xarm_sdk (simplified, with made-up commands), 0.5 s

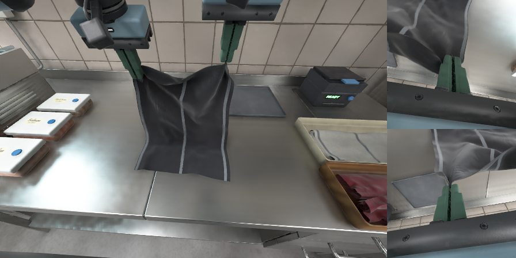R 524 -49 301, 31 1 -95, -2 100 0, 2. L 525 155 259, 31 0 -95, -1 100 0, 2. Base. Head 3 46. Camera 205 4 403, 70 3 -72, 5 -100 0
right.set_servo_cartesian([523.8, -48.9, 301.3, 179.7, 18.1, -178.8])
right.set_gripper_position(13)
left.set_servo_cartesian([524.5, 154.7, 258.6, -179.8, 18.0, -179.2])
left.set_gripper_position(19)
base.move(0.0, 0.0, 0.0)
head.move(2.9, 45.7)

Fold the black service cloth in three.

right.set_servo_cartesian([498.7, -46.2, 301.3, 179.7, 18.1, -177.8])
right.set_gripper_position(0)
left.set_servo_cartesian([497.8, 157.5, 258.7, -179.8, 18.1, -178.7])
left.set_gripper_position(0)
base.move(24.7, 2.2, -0.8)
